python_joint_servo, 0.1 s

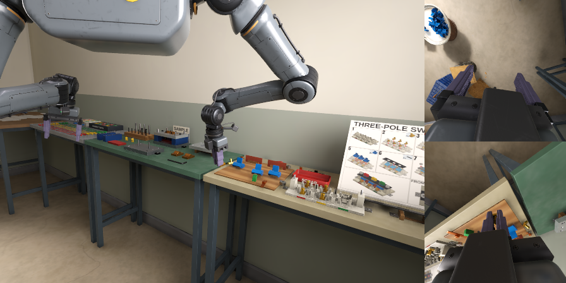R joints 18 53 -57 118 -72 -64 12, 309 -274 62, 24 -17 -95, 84 53 12, 10. L joints -23 15 3 129 14 -100 12, 314 359 141, 10 21 -97, 38 -91 -15, 94. Torso joints 572. Base. Camera -573 -210 334, 98 -4 -21, -3 -100 5
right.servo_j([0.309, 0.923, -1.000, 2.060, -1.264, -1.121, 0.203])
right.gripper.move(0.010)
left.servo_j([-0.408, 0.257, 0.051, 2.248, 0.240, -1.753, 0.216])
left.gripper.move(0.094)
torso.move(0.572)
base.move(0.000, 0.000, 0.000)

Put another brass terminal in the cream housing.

right.servo_j([0.237, 1.083, -0.900, 2.163, -1.248, -1.008, 0.437])
right.gripper.move(0.000)
left.servo_j([-0.408, 0.257, 0.050, 2.249, 0.240, -1.754, 0.217])
